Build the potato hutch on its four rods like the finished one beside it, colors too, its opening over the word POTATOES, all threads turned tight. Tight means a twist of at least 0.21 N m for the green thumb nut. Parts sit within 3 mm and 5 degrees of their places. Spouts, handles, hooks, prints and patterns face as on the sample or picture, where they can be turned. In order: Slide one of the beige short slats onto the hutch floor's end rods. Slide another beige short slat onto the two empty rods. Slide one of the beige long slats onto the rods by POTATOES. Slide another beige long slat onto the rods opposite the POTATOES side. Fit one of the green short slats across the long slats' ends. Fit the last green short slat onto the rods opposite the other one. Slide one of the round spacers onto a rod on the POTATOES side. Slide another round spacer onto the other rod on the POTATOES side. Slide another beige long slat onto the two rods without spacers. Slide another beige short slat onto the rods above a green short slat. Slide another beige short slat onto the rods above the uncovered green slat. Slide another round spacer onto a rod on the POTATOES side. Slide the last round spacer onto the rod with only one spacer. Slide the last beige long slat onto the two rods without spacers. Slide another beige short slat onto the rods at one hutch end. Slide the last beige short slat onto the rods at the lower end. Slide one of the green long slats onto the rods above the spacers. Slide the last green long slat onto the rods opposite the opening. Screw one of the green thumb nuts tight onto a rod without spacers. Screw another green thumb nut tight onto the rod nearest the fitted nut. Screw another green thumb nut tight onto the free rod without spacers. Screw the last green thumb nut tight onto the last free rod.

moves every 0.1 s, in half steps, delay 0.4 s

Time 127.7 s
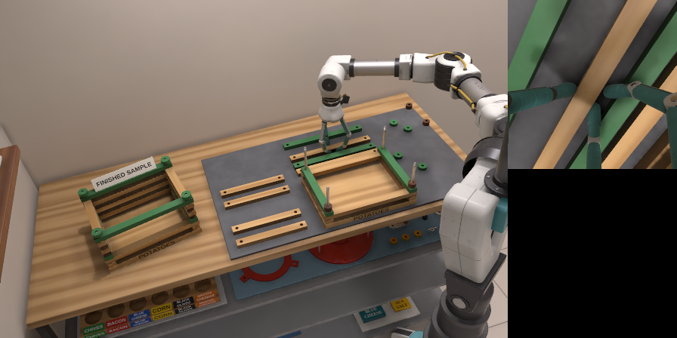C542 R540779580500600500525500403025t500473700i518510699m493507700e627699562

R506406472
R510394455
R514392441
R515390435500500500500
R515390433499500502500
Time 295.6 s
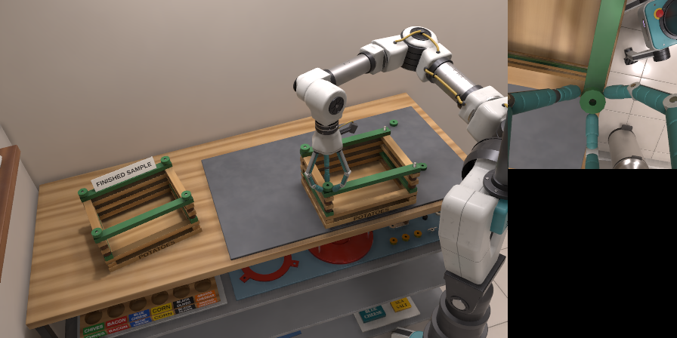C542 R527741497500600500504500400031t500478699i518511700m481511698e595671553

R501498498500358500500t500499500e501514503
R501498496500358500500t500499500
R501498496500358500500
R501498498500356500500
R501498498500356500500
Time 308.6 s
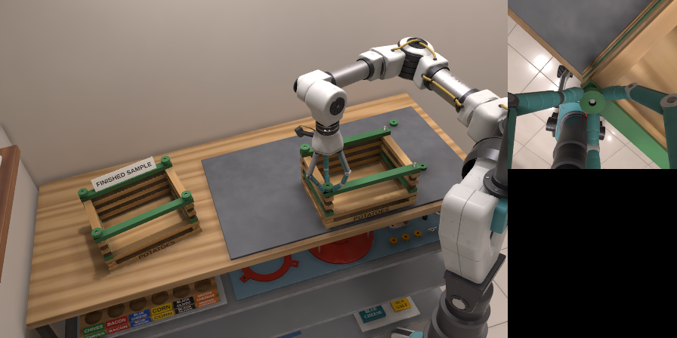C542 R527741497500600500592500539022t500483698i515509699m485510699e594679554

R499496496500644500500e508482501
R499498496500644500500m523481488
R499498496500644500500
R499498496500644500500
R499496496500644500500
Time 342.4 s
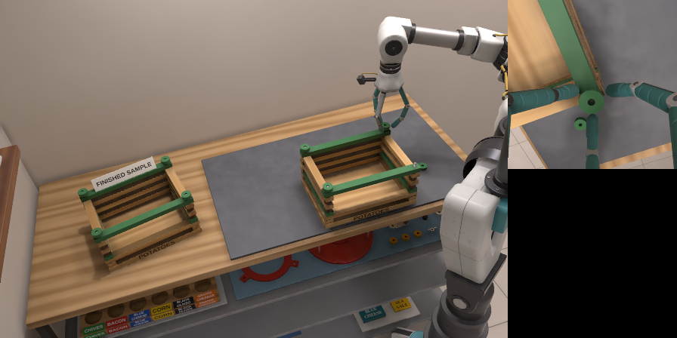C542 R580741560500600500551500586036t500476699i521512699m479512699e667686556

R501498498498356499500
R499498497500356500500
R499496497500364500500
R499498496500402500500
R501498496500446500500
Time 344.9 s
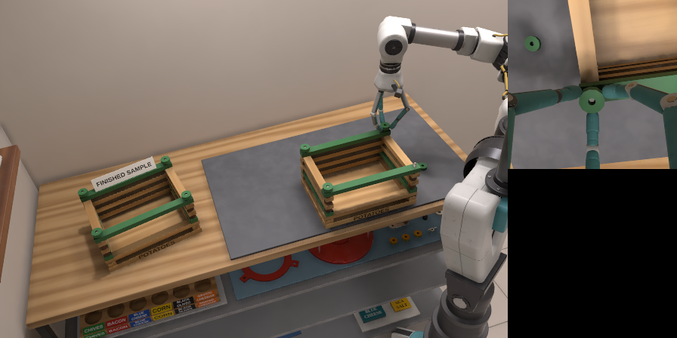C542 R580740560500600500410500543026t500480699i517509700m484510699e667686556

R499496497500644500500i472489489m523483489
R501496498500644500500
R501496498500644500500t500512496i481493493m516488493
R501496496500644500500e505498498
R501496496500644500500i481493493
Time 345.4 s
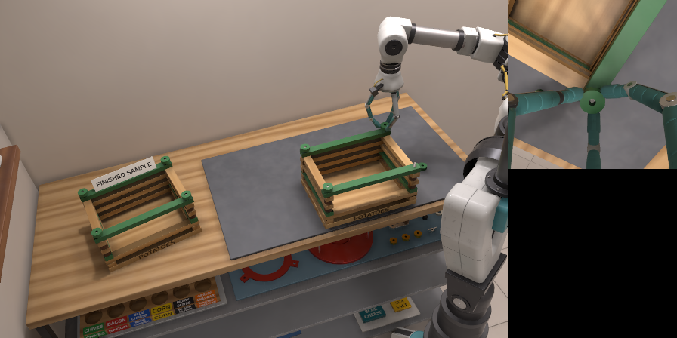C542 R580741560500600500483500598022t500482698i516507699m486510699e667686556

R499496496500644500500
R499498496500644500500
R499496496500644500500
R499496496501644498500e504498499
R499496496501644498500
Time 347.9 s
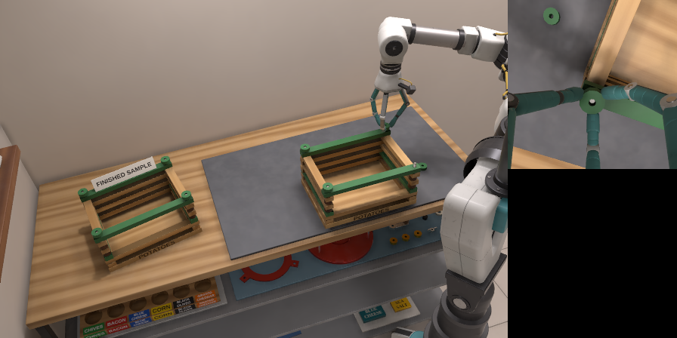C542 R580741560500600500400500491023t500483698i515509699m485510699e667685556

R499496497500492500500i501500500m499500500
R499498496500482500500t500499500i501501500m499501500
R501498496500448500500t500499500i501501499m498501500e505496498
R501498496500410500500t500498500i502502500m498502500
R501496498500382500500t500498500
R499498497500372500500
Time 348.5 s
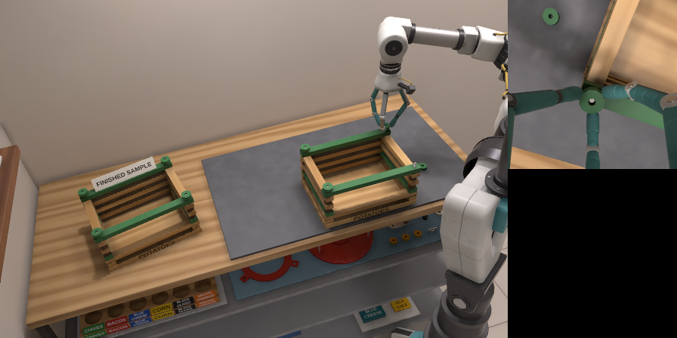C542 R580741560500600500401500490026t500480699i517509700m484510699e667685556

R499498497500368500500i502501500m498501500
R499498496500366500500t500499500i502501500m498500500e507500498
R501498496502366501500
R501496496502366501500t500499501
R501498496500366500500t500499501
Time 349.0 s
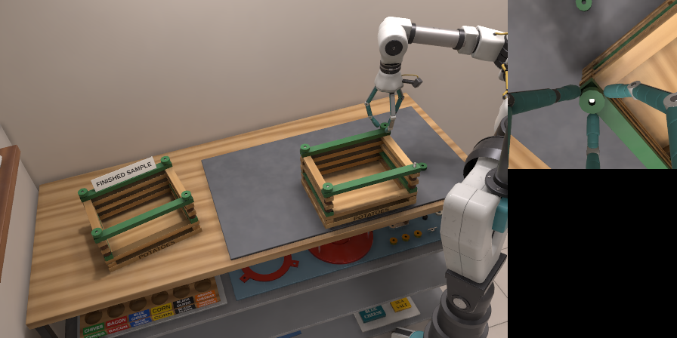C542 R580741560500600500424500435032t500478699i519511700m481512699e667684556

R501498496500366500500
R499498497500366500500
R499496497500366500500e507496498
R499496497500364500500
R499496496500364500500
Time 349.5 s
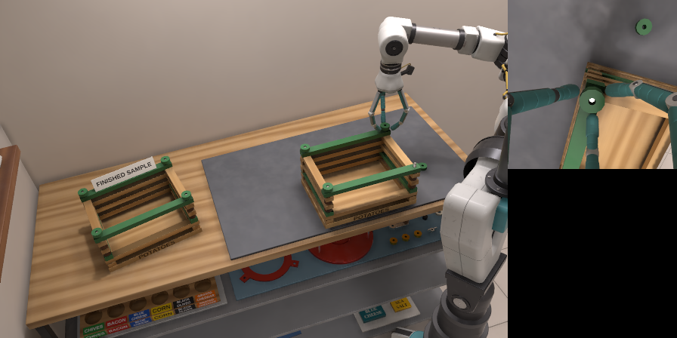C542 R580741560500600500510500401035t500476700i521512700m479512699e667685556

R501498496500366500500
R501498496500366500500
R501498498500366500500
R499496497500366500500
R499498497500366500500
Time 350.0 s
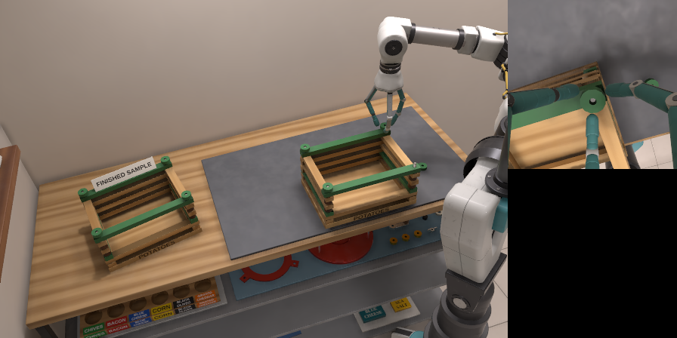C542 R580741560500600500588500452035t500476700i521512700m479512699e667685556

R499498497500366500500e507500498
R499496496499366502500
R501496496499366502500
R501496496500366500500
R501498498500366500500
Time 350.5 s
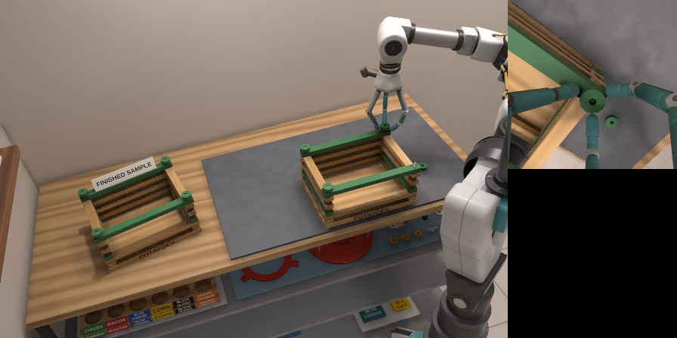C542 R580741560501600500589500545035t500476700i521512700m479512699e667686557

R499498497500364500500e503498499
R499498497500364500500
R499498496500366500500
R499496496500366500500
R499498496500366500500
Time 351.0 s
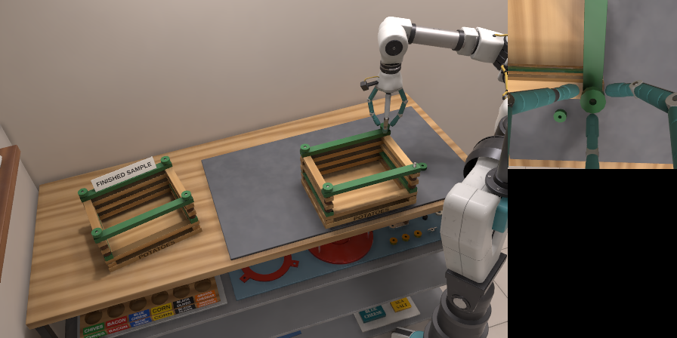C542 R580741560500600500513500599035t500476700i521512700m479512699e667686556

R501498498500372500500
R501498498500408500500
hold
hold
hold
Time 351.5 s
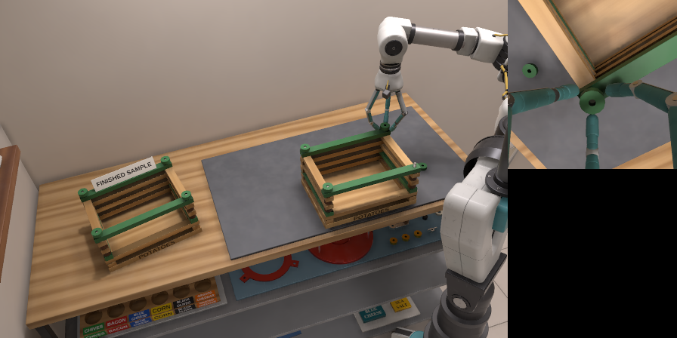C542 R580741560500600500425500567035t500476700i521512700m479512699e667686557

hold
hold
hold
hold
R499498496
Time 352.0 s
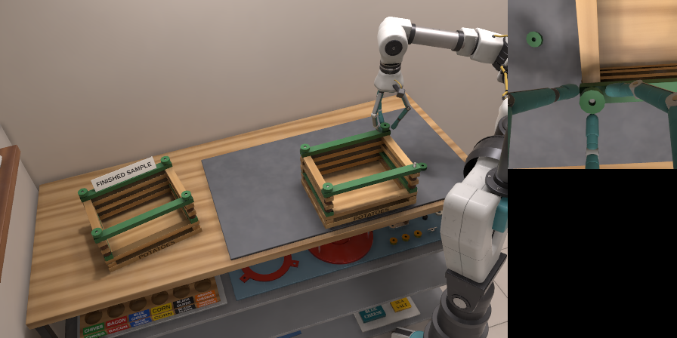C542 R580741560500600500405500532035t500476700i521512700m479512699e667687557

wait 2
R501498496t500506500i495498500m504498500
R501498496500502500500
R501498496500506500500t500506500i496497500m504498500
Rt500501500i496497500m499500500
R499498497500506500500i496497500
R499498497500514500500t500505498i495497498m505497498
R499498497500550500500t500512496i488493495m514492496e503494499
R501498498502592501500m513493496
R499496497502624501500t500513496i486492495m513491496
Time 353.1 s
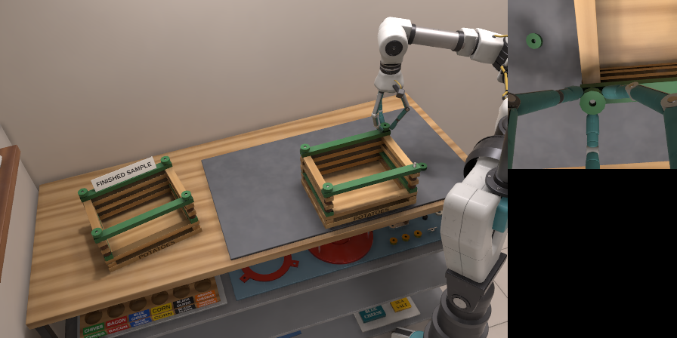C542 R580741560500600500406500534027t500481700i517510700m482511700e667687557

R499496496500638500500t500515495i482491493m515490494
R499496496500642500500t500516495i481490493m516489494
R499496496500644500500m516490494e505496498
R501496498500644500500
R501496498500644500500
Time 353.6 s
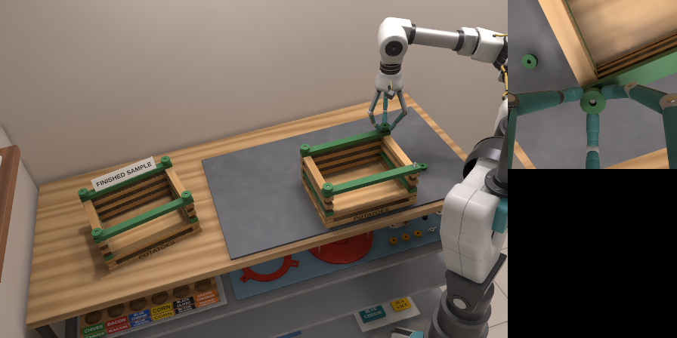C542 R580741560500600500429500570024t500482699i516508699m484510699e667686556

R501496498500644500500
R501496498500644500500
R501496496502644501500t500516495i479489492m517488494
R501496496502644501500t500515495i481490492m515489494e505494498
R501496496501644498500t500516495i479489492m516488494
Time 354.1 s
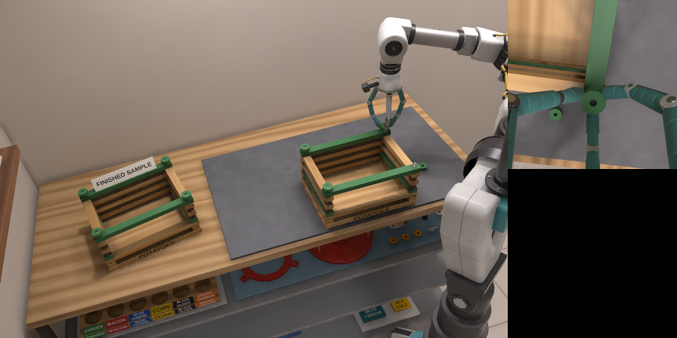C542 R580741559500600499523501597023t500483699i516509699m484510699e667686556

R501496496500644500500t500518494i477488490m519487492
R501496496500644500500t500520493i474486489m522486491
R501496496500644500500t500521493i473485488m523485490
R502496494500644500500
R502496494500644500500m523486490e505494498
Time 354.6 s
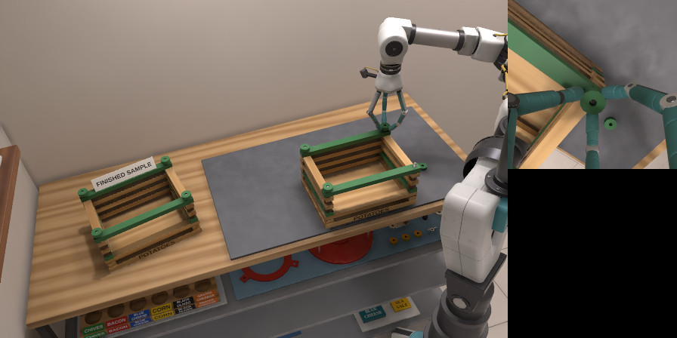C542 R580741560500600500596500529023t500483699i516508699m484509699e667685556

R502496494500644500500
R502496494500644500500
R502496494500644500500
R500496494500644500500
R500496494500644500500
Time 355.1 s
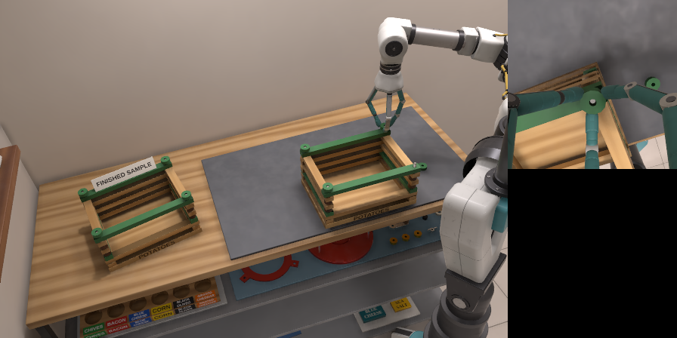C542 R580741560500600500574500433022t500483699i516508699m484509699e667685556

R500496494500644500500e500496500
R500496494500644500500
R499496496500644500500
R499496496500644500500
R499496496500636500500
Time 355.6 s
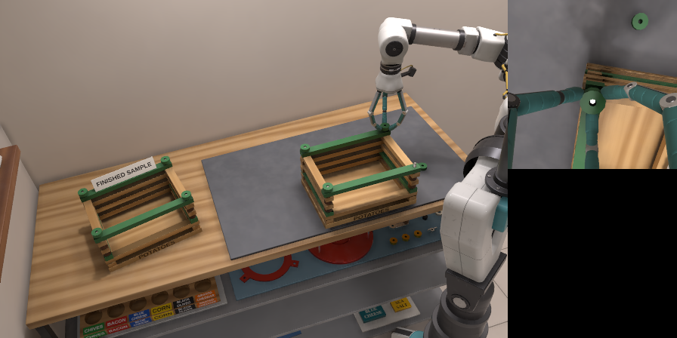C542 R580741560500600500479500402022t500483699i515508699m484508699e667685556

R499496496500598500500t501514496i482489493m516491494
R499496496500554500500t501514496
Rt501514496
hold
hold
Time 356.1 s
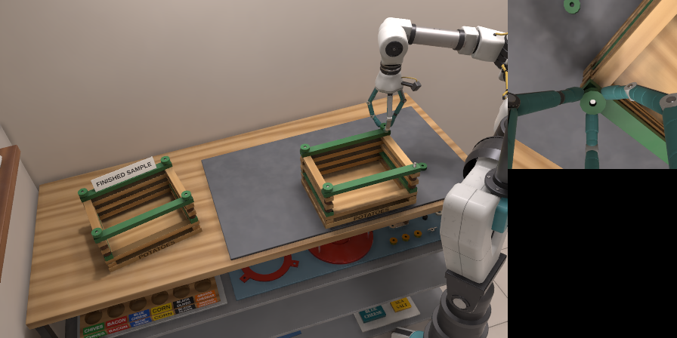C542 R580741560500600500406500467022t500483699i515509699m484509699e667685556

hold
R499496496500498500500t500507498i490495497m508495497
R499496496500496500500t500501500i500500501m500500501
R499496496500492500500t500499500i501500500m499500500
R499496496500484500500t500498500i501501500m499501500
R499498496500448500500i502501499m499501499e505496498
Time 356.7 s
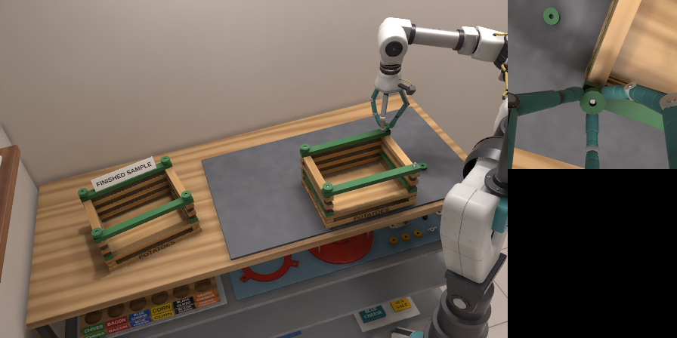C542 R580741560500600500400500490023t500482699i516508699m484509699e667685556

R499498496500406500500t500498500i503501500m499502500
R499498497500374500500t500497500i503501500m498502500
R501498498500362500500t500497500i503501500
R501498498500358500500t500498500i502502500
R501498496500356500500t500499500e510500497
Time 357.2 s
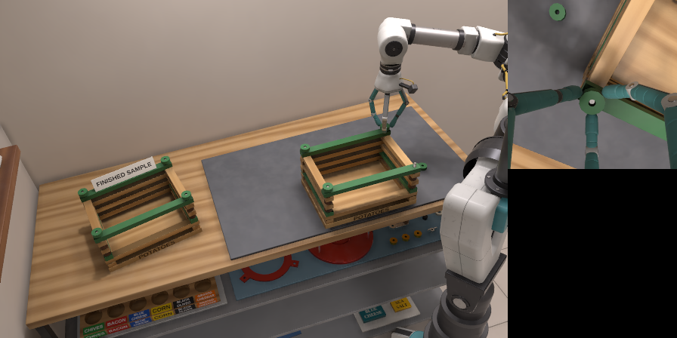C542 R580741560500600500404500473029t500480700i518510699m481510699e667685556

R501498496500356500500t500499500
R499496497500356500500
R499498497500356500500
R499498497500356500500
R501496496500356500500
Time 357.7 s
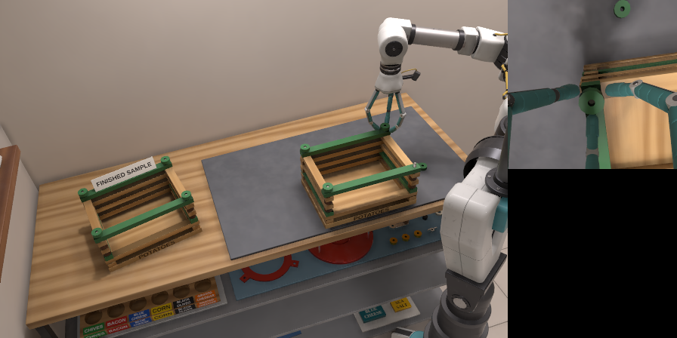C542 R580741560500600500471500404035t500476700i521512700m479512699e667685556

R501496496500356500500e507500498
R501498496500356500500
R499498497499356502500
R499496497499356502500
R499496497500356500500
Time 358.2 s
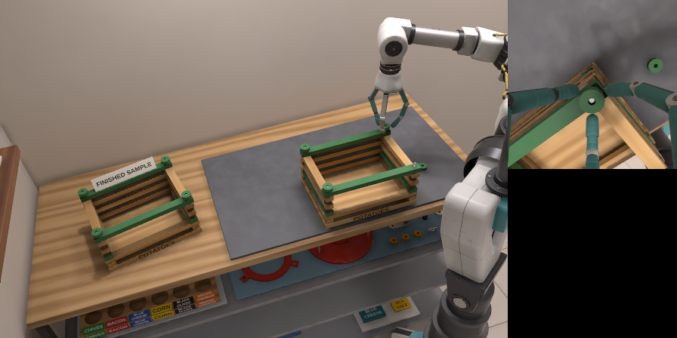C542 R580741559500600500567499426036t500476700i521512700m479512699e667685556

R501496498502356501500e505498498
R499498496500356500500
R499498496500358500500
R501498496500358500500
R501498498500356500500
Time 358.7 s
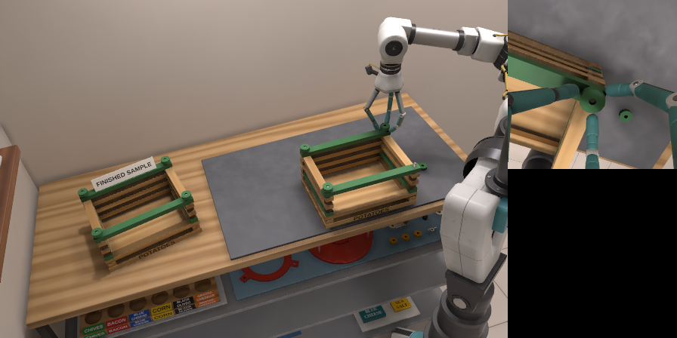C542 R580741560500600500598500521036t500476700i521512700m479512699e667686556

R501498498500356500500
R499496497500356500500e507498498
R499498496500356500500
R499498496500356500500
R499496496500356500500
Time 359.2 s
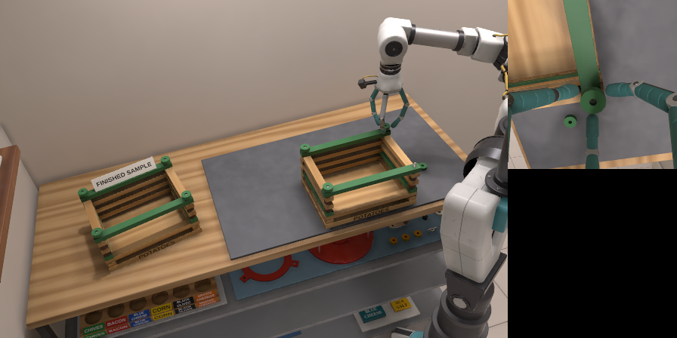C542 R580741560500600500532500595036t500476700i521512700m479512699e667686556

R501498498500356500500
R499496497500364500500
R501498498500402500500
hold
hold
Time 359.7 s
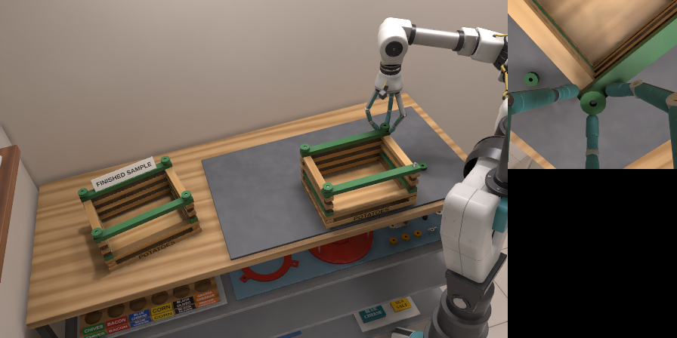C542 R580741559500600500435500576036t500476700i521512700m479512699e667686556

hold
hold
hold
Rt500505500i496498500m504498500
R499498496500504500500
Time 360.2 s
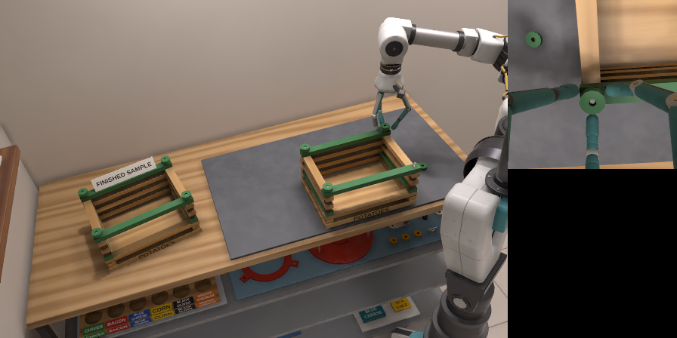C542 R580741560500600500405500532036t500476700i521512700m479512699e667687556

Rt500505500i496498500m504498500
R499498496500506500500t500505500i496498500m504498500
R499496496501506498500t500505500i495497500m500499500
R499496496501514498500t500503499i496498499m504497499
R499498497500550500500t500510496i486492495m515491495e505492498
R501498498500592500500t500517493i478487490m524486490
R501496498500624500500t500518493
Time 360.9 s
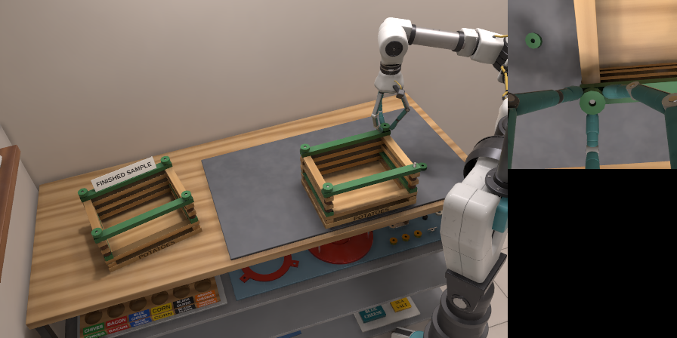C542 R580741560500600500406500534027t500481700i518510700m482510700e667687556

R501498496500638500500i478488491m521485491
R499496496502642501500i477488490m520484491
R499496496502644501500i476488490m520483490
R499496496500644500500
R501496496500644500500t500518494i475487490m522483490e510496497
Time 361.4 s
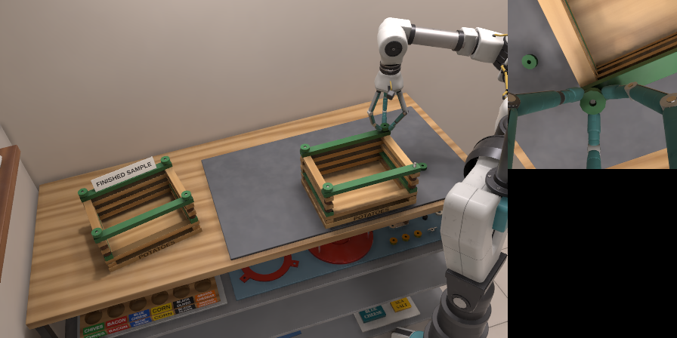C542 R580741560501600500429501570023t500483699i516509699m485511699e667686556

R501496496500644500500i475487489m522482489
R501496496500644500500t500519493i474486489m523482489
R501496496500644500500
R501496496500644500500
R501496496500644500500
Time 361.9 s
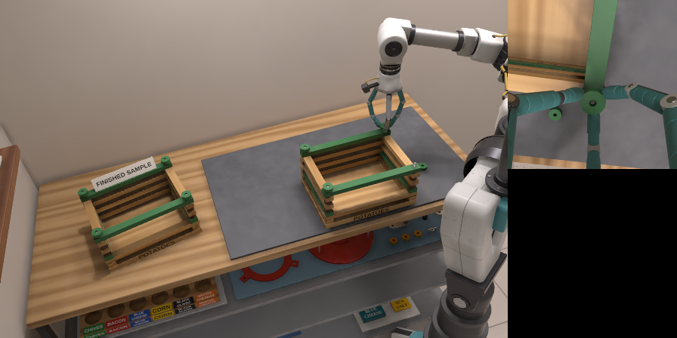C542 R580741560500600500523500597023t500483699i516509699m485511699e667686556

R501496496500644500500e505494498
R501496496500644500500
R499496496500644500500m522482489
R500496494500644500500
R499496496501644498500
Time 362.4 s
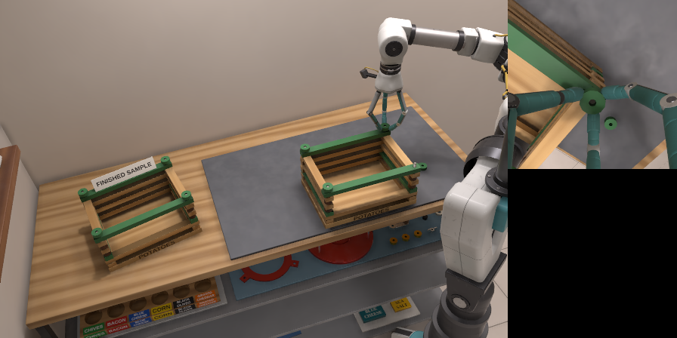C542 R580741560500600500596500529023t500483699i516509699m485510699e667686556

R499496496501644498500
R499496496500644500500e503494499
R499496496502646501500
R499496496502646501500
R499496496500644500500
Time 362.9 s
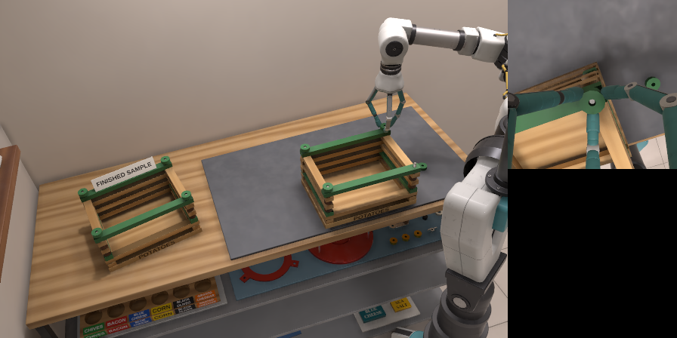C542 R580742560500600500574500433023t500483699i516509699m485509699e667685556

R499496496500644500500i475487489m522481489
R499496496500644500500
R499496496500644500500e503498499
R499496497500644500500
R501496498500636500500
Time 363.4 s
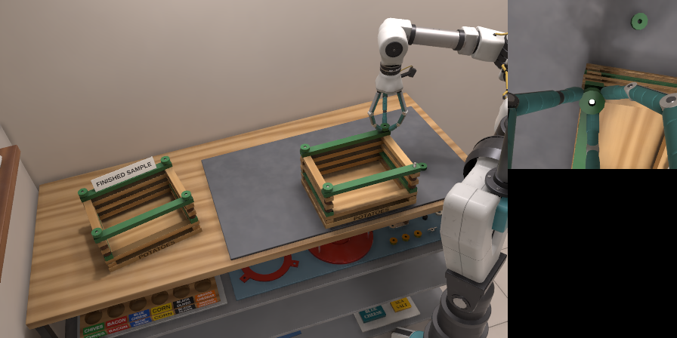C542 R580742560500600500479500402023t500483699i515509699m485509699e667685556

R501496498500598500500
R501496496500554500500
hold
hold
Ri477485489m524483489
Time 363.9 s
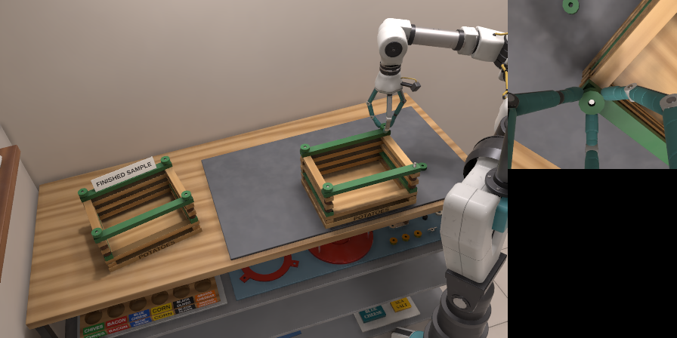C542 R580742560500600500405500467023t500482699i515509699m484508699e667685556

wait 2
R501496498500498500500t500515495i483488492m518487492
R501496498500496500500t500505499i494496498m506495498
R501496498500492500500t500499500i501500500m499500500
R501496496500484500500t500499500i501501500m499501500
R499496497500450500500t500498500i501501500m499501500
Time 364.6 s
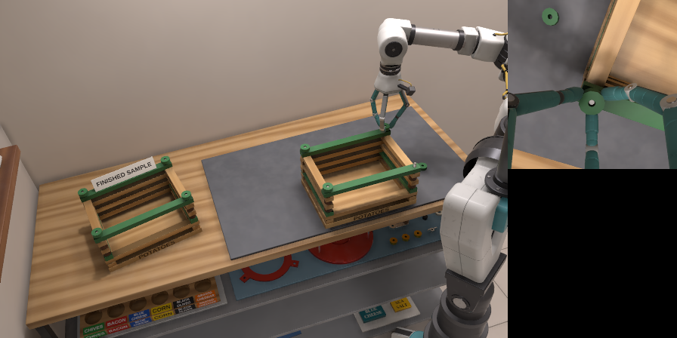C542 R580742559500600500400500490023t500483699i514509699m484509699e667685556

R499496497500412500500t500498500i501501500m499501500
R499498497502382501500t500497500i502501500m498501500e503498499
R499498496502370501500t500497500
R501496496500366500500t500499500i502500500
R501496496500366500500t500499500i502500500m499501500
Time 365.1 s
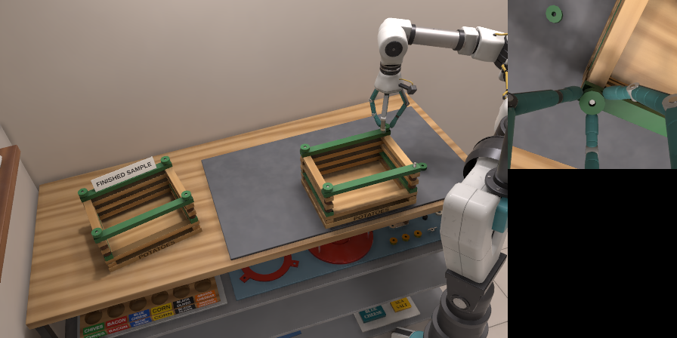C542 R580742560500600500402500480028t500480699i517511699m482510699e667685556

R501498498500366500500t500499500i502500500
R499498497500366500500e507500498
R499498496500366500500i501500500
R499496496500366500500
R499498496500364500500
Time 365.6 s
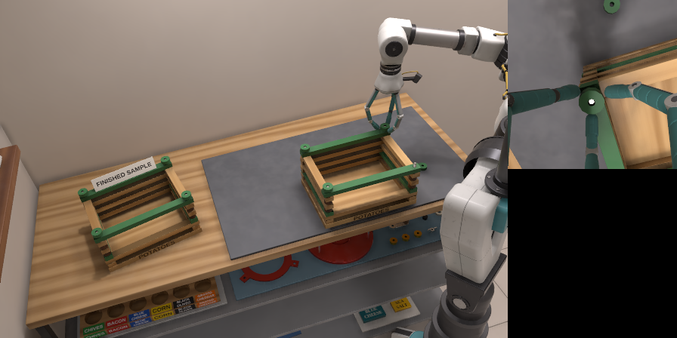C542 R580741560500600500455500411033t500477699i519512699m480511699e667685556

R501498498500364500500
R501498498502366501500
R499496497502366501500e510498497
R499498496500366500500
R499496496500366500500
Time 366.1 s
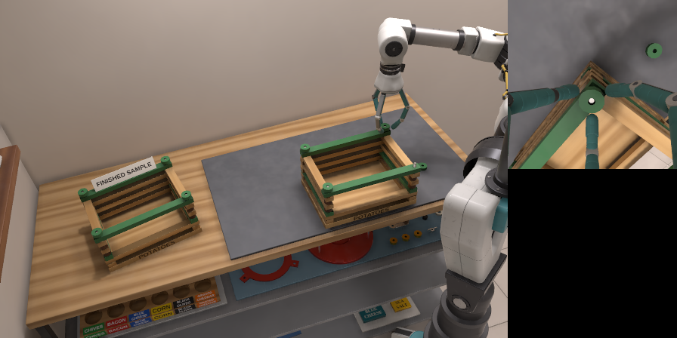C542 R580742559500600500548500412035t500476699i521512699m479512699e667685556

R501498496500366500500
R501498498500364500500
R501498498500364500500
R499496497500364500500
R499496497500366500500e507496498
